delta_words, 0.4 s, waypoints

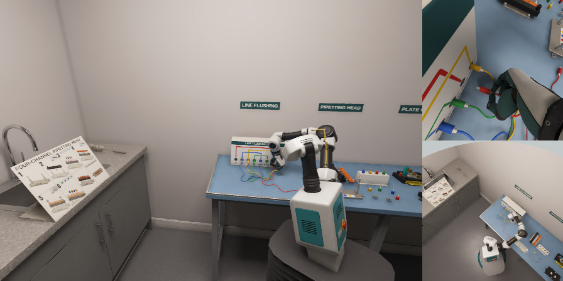R 443 705 1362, -31 89 34, 90 39 -20, 0, tips 17 37 107, 19 54 108, 6 44 67, -10 42 60, -21 40 54. Base. Camera 746, 0 34 94, 100 0 0

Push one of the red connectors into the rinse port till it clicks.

R right 1 away 1 cw 1 open 1t500503499i500497498m500500499r500500499l500500500 B500500500
